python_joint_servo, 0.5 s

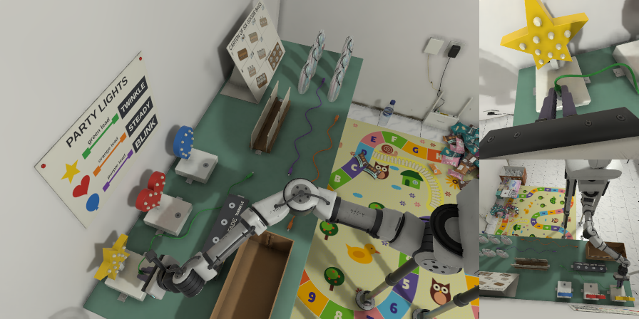R joints 11 94 -108 69 48 -58 -97, 996 213 73, 76 -7 -65, -10 -99 -1, 11. Torso joints 572. Base. Camera 630 452 1105, 16 -57 -80, -96 -28 0
arm.servo_j([0.199, 1.634, -1.877, 1.198, 0.846, -1.016, -1.685])
arm.gripper.move(0.011)
torso.move(0.572)
base.move(0.000, 0.000, 0.000)

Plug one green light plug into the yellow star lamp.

arm.servo_j([0.192, 1.603, -1.889, 1.180, 0.818, -1.000, -1.670])
arm.gripper.move(0.000)
